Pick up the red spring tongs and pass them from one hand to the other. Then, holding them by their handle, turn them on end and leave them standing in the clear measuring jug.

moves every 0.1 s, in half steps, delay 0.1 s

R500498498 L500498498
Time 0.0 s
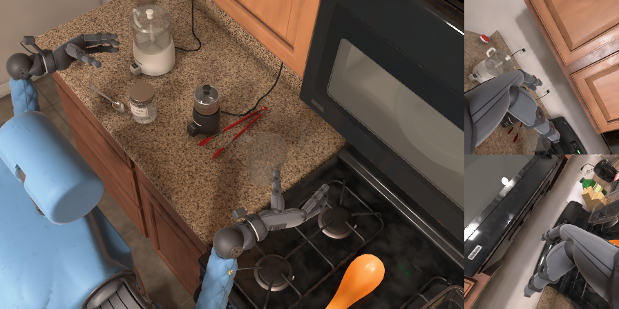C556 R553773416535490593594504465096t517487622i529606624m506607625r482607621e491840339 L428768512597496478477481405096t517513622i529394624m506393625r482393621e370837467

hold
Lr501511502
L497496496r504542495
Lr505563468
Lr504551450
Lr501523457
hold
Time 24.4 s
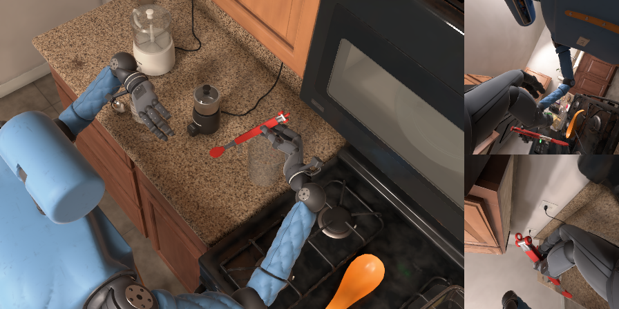C556 R537778461422482560550539577008t516531623i524555625m506556625r487552621e523812354 L471787462567559455494565576050t517486624i527420624m506420624r487460567e390825484

R527476508504516467500
R528482510504516467500
R528492512504514469500e511482507
R528500514504512469500e507486507
R526508513505512473500e501492510
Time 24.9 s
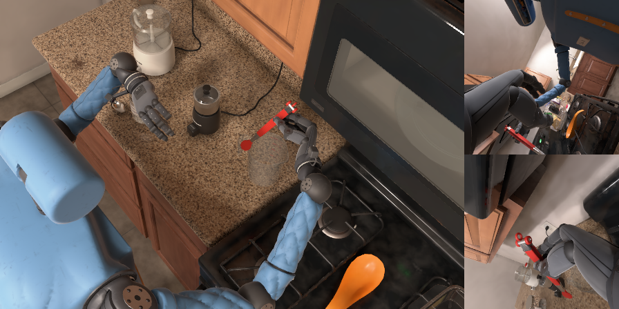C556 R546774465429504570569517570008t516531623i524555626m506556625r487552621e527806355 L471787462567559455494565576050t517486624i527420624m506420624r487460567e390825484

R522510511503510477500
R515512508502508482500
R511510507502506488500
hold
hold
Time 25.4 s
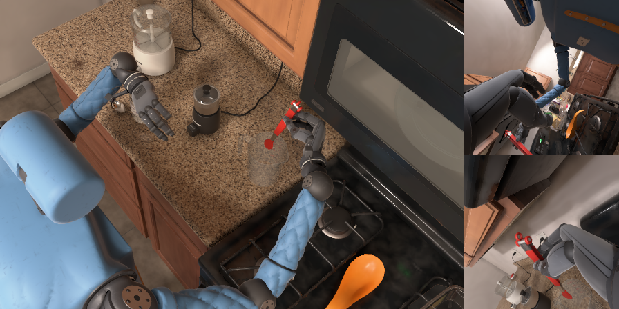C556 R552778468437516576577501564008t517531623i524555626m506556625r487552621e527805356 L471787462567559455494565576050t517486624i527420624m506420624r487460567e390825484

R498496498500500500500
hold
R498500498
R498518498
R498540500500502500500
R496562503
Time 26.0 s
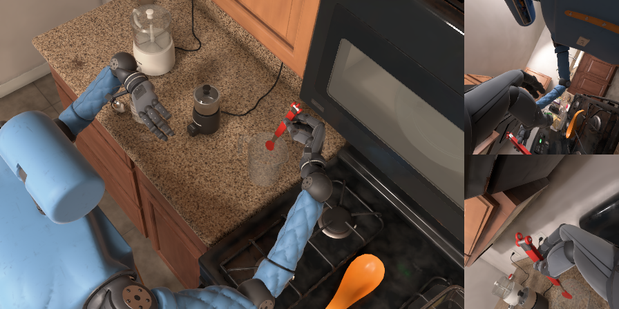C556 R553781469437516576577500564008t517531623i524555626m506556625r487552621e526806356 L471787462567559455494565576050t517486624i527420624m506420624r487460567e390825484

R496576503502502502500
R496586503502504502500
R497590504502504500500
R497586504502504500500
R497574504
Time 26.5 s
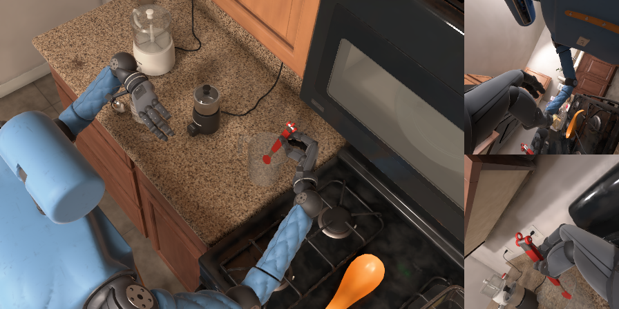C556 R552805470439515578579500561008t517531623i524555626m506556625r487552621e519816356 L471787462567559455494565576050t517486624i527420624m506420624r487460567e390825484

R496558503
R498544500500502500500
R498530498
R498516498
hold
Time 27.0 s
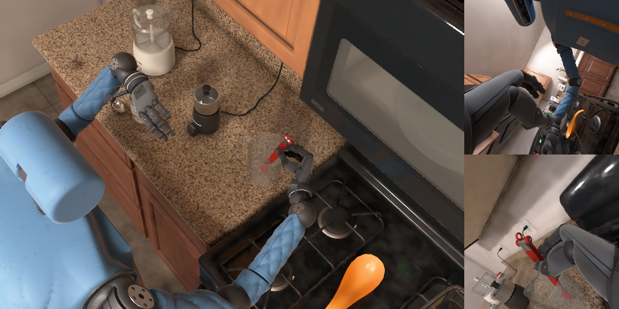C556 R552818471441514579580500560008t517531623i524555626m506556625r487551621e513821358 L471787462567559455494565576050t517486624i527420624m506420624r487460567e390825484

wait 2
Rt502519494i499488495m500495498r500498499
Rt499500500i500499500m500499500r500500501
R496502499t500499500i500501500m500501500r500501500
Rt500499500i500501500m500502500r500502500
Rt500499499i500502499m500502499r500504500
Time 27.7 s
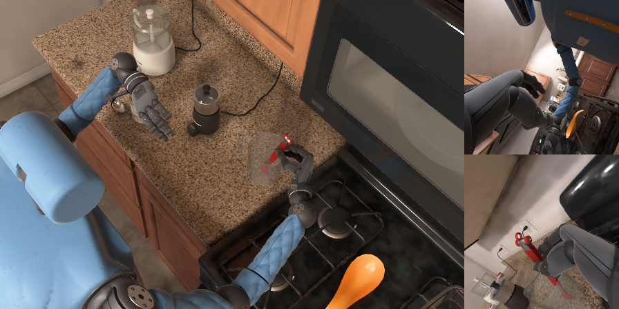C556 R552818471441514579580499560011t517529624i524557626m506557625r487551621e513821358 L471787462567559455494565576050t517486624i527420624m506420624r487460567e390825484

R498502498500500500500t499502499i500500499m500501499r500503499
Rt499499499i501509498m500508499r499510500
Rt498493499i501514498m500511499r499513500
Rt499487499i502521497m500517499r499516500
Rt500485500i502516500m500516500r499516500
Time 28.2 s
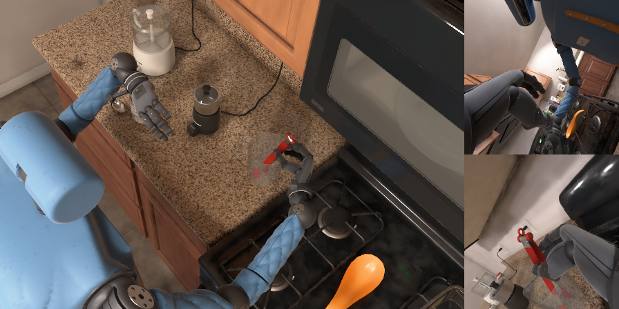C556 R552819471441514579580500560029t517522623i525568625m506567625r486563621e513821358 L471787462567559455494565576050t517486624i527420624m506420624r487460567e390825484

Rt500491500i501508500
Rt500497500i500501501r499509500
Rt500502500m500501500
hold
R503494492
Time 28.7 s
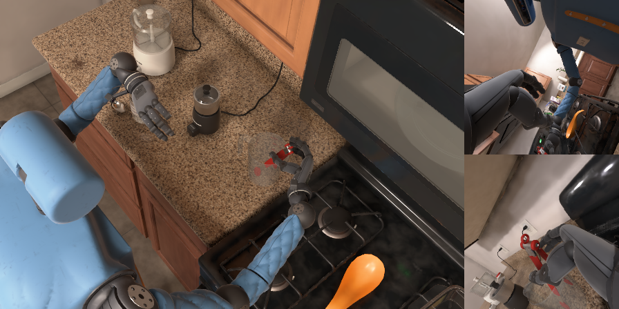C556 R552819471441514579580500560056t517510623i527582625m506582624r484581621e513821358 L471787462567559455494565576050t517486624i527420624m506420624r487460567e390825484

R510490483r500501500
R520488469
R530488456
R539486442
R548484433
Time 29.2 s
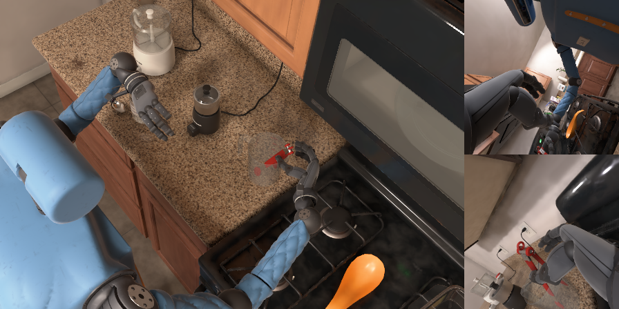C556 R557817466441514579580500560055t517511623i527582625m506582624r484582621e515821355 L471787462567559455494565576050t517486624i527420624m506420624r487460567e390825484

R548486433
R542488440e522484471
R534488451
R525490462
R513492476
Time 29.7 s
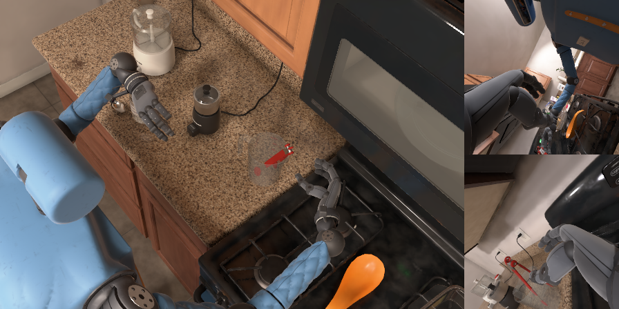C556 R569815449441514579580500560054t517511623i527582625m506582624r484582621e520818346 L471787462567559455494565576050t517486624i527420624m506420624r487460567e390825484

R503494490
hold
hold
hold
hold
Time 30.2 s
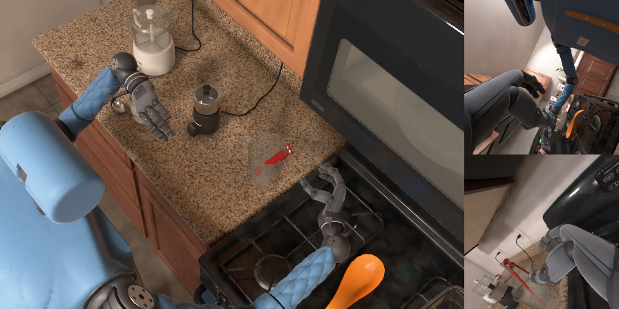C556 R571814446441514579580500560054t517511623i527582625m506582624r484582621e521817344 L471787462567559455494565576050t517486624i527420624m506420624r487460567e390825484

hold
hold
hold
hold
hold
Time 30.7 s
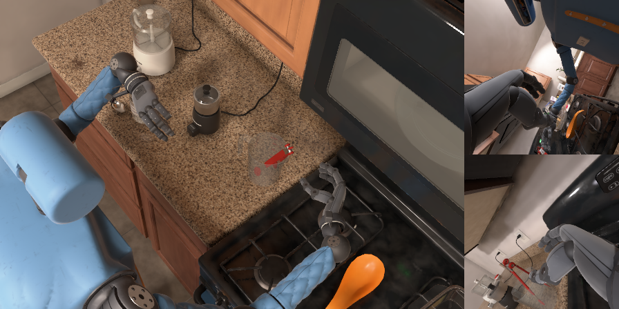C556 R571814446441514579580500560054t517511623i527582625m506582624r484582621e521817344 L471787462567559455494565576050t517486624i527420624m506420624r487460567e390825484

done
